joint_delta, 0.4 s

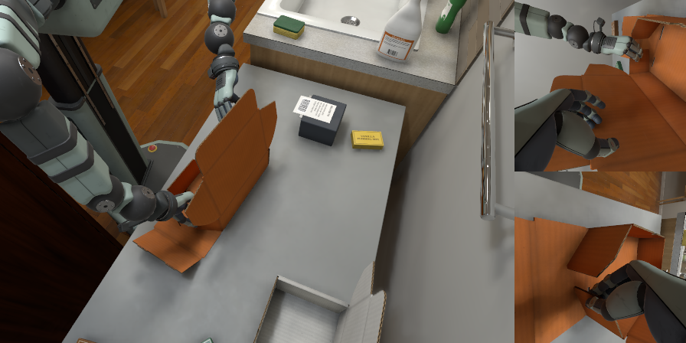R joints 115 56 -12 96 -24 -14 -155, 400 -428 44, 48 -23 -85, -1 96 -27, 0, tips 13 33 104, 18 43 106, 4 43 105, -10 42 101. L joints 77 4 84 85 15 16 -148, 492 -227 205, 63 -35 -69, 31 93 -18, 39, tips 9 -18 104, 23 -76 104, 3 -62 105, -10 -63 102. Torso joints 825. Base. Camera 593 -722 773, -7 53 -84, 99 13 0

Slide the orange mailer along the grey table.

R494499505497502502500500t503527486i498480490m500497499r500499500 L506456507376506421487499t500501500i499500500m500501499r499501501 B500500500
